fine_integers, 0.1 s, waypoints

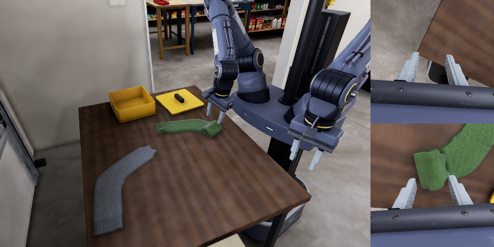R 368 -95 87, 3 -18 -98, 13 -98 18, 54. L 417 321 183, 0 0 -100, 17 -99 0, 44. Base. Camera 949 507 631, -47 -67 -57, -81 58 -1
36770,-9457,8705,29570,1989,256,5361,41700,32079,18285,31292,2620,9,4369,0,0,0

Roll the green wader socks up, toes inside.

36682,-9452,8708,29594,2001,242,5361,41721,32031,18298,31328,2772,24,4369,-4,32,5
